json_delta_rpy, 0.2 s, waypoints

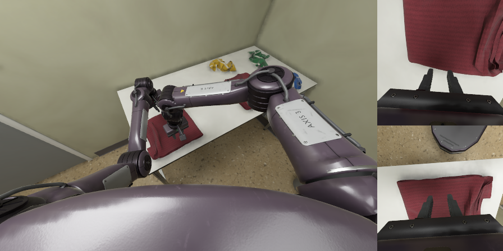R 446 59 915, 5 -2 -100, -51 86 -5, 33. L 634 172 916, 15 -19 -97, -50 83 -24, 33. Base. Head 0 57. Camera 126 2 1515, 54 0 -84, 0 -100 0

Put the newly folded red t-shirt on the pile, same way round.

{"right": {"position": {"x": -0.4, "y": 0.2, "z": 0.3}}, "left": {"position": {"x": -0.5, "y": 0.1, "z": 0.2}}, "base": {"forward": 31.1, "left": -48.4, "turn_left": 0.2}}
